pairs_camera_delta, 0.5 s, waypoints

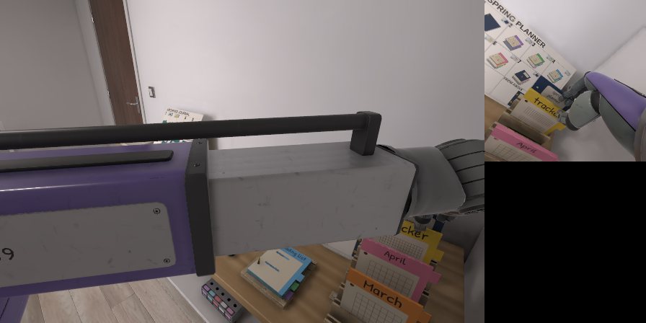R 345 113 428, 19 80 57, 65 -54 54, 16, tips 15 32 122, 24 63 123, 7 64 123, -9 32 79, -18 32 70. Base. Camera 517, 1 -92 -38

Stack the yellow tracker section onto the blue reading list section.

position x=+0 y=+21 z=+9 rotation rx=+0.0 ry=+0.0 rz=+0.0 grip=+1 thumb thumb_x=+0 thumb_y=+0 thumb_z=+0 index index_x=+0 index_y=+0 index_z=-1 middle middle_x=+0 middle_y=+0 middle_z=+0 ring ring_x=+0 ring_y=+0 ring_z=-1 little little_x=+0 little_y=+0 little_z=+0
